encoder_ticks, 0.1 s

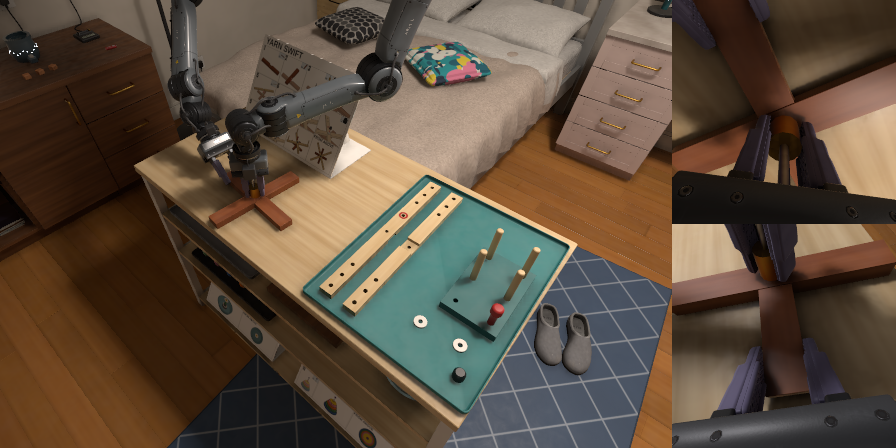R joints 43 37 -94 73 -20 16 -148, 428 -92 21, 10 74 -67, 99 -13 0, 39. L joints 11 -7 -29 73 5 -85 73, 444 19 39, 0 0 -100, -74 67 0, 29. Torso joints 589. Base. Camera 948 739 825, -52 -44 -74, -64 76 0
2534,2469,983,2875,1824,2232,368,39,2173,1971,1717,2873,2105,1078,2875,29,589,0,0,2048

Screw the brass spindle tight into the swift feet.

2534,2469,983,2874,1823,2234,369,30,2180,1983,1729,2872,1965,1078,2704,0,589,0,0,2048
